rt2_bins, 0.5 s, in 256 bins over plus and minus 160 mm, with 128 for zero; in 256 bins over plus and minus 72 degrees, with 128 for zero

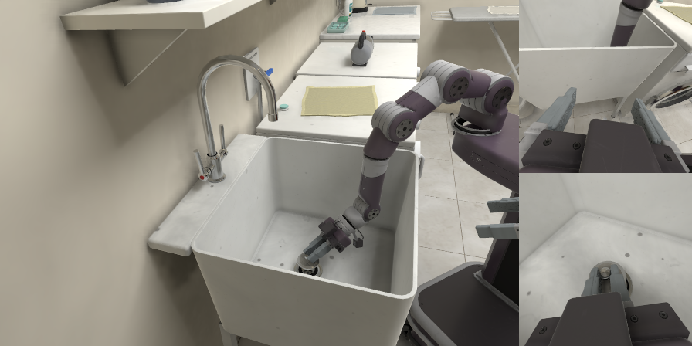R 591 -240 618, 83 -8 -55, -9 -100 0, 19. L 303 60 865, 38 -78 -50, -90 -43 -2, 94. Camera 986 418 1435, -30 -78 -55, -91 41 -8

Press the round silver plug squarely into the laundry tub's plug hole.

0 128 129 126 128 128 128 254 128 128 128 128 128 128 0
